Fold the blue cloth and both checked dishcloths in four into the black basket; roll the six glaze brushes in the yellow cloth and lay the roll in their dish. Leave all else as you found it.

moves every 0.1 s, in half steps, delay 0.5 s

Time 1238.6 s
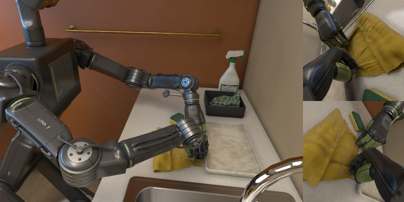C527 R535641408521598498521497598000t516544621i521557624m504557623r487557622l472559609e456593350 L538643440514599499505500600000t516458622i521444624m504443624r488444622l472442609e476605508

Rm500498500 Lm500504499r500501500l500501500
Lt502483493r500501500
Rr500499500 Li500511496l500501500
Ri500491497 Lm500504498r500501500l500501500
Rm500498499l500499500 Lr500501500
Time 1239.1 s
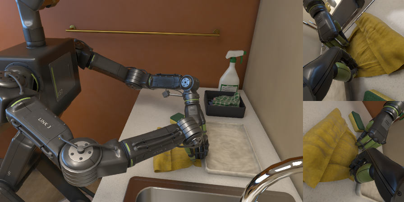C527 R536641409521598498521497598000t515544621i521556624m504555623r487555622l472556609e457593351 L538643439514599499505500600000t516459622i521444624m504444624r488447622l472445609e476605507

hold
R496502502t502514494 L496504502500500498500
R492492504496502502500 L494492502500500494500
R488482504494502500500i499491497m501498499 L490484500500498490500
R486474502494500496500t502510496i499492498m501498500 L488478500500498486500t501482493l500501500
R484476501496500492500t501504499i499495499m500500501r500499500 L484478501501500484500r500501500
R482480503496500486500t501502500i500496499l500499500 L480480501499500482500
R480484503495500482500m500499500r500499500 L480482501499500482500t501482492i499513495
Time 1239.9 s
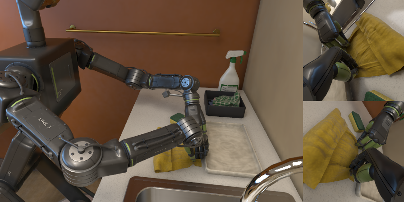C527 R536641409521598498521497598000t515544621i521556624m504555623r487553622l472555609e457593351 L538643439515599499505500600000t516459623i521445625m504446624r488449622l472446609e476605508

R480486503495500480500t501503499r500499500l500499500 L480486501499500482500
R480488503497500480500i500495499 L480486501499500480500m500504498
R480488503497500482500 L478488501499500480500m500504499
R480488503495500482500t501504499 L478488501499500482500
R480488503495500482500r500499500l500499500 L478490503499500482500
